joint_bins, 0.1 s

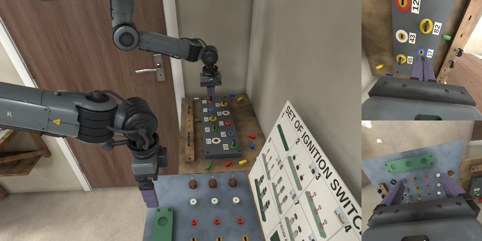R joints -58 16 -7 128 -5 -69 22, 90 -237 185, 0 0 -100, 0 100 0, 94. L joints -18 2 18 89 -24 -71 95, 280 351 73, 0 0 -100, -100 0 0, 6. Torso joints 758. Base. Camera 211 -603 652, -8 80 -59, 99 2 -10

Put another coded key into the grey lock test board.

128 128 128 128 128 128 128 255 137 129 120 121 135 127 129 0 128 128 128 128
